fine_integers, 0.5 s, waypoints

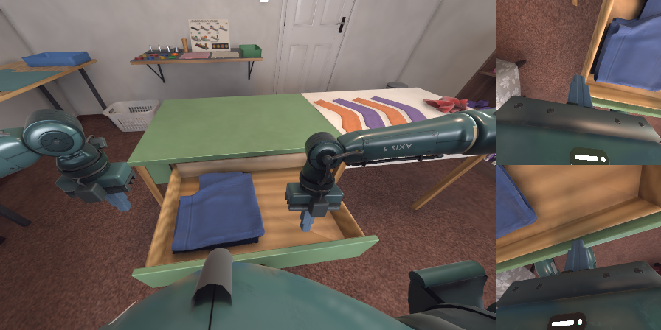R 289 -187 151, -24 3 -97, -14 -99 0, 0. L 384 256 200, 0 0 -100, 0 -100 0, 0. Base. Head -9 43. Camera 111 -12 552, 72 -11 -68, -15 -99 0
28940,-18746,15071,-30983,2133,3830,0,38364,25595,20019,31366,20,67,0,0,0,0,-1489,7520

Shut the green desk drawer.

21557,-17308,11758,-30805,2117,4766,0,38367,25595,20043,31367,22,69,0,-19,-16,-1,-1491,7521
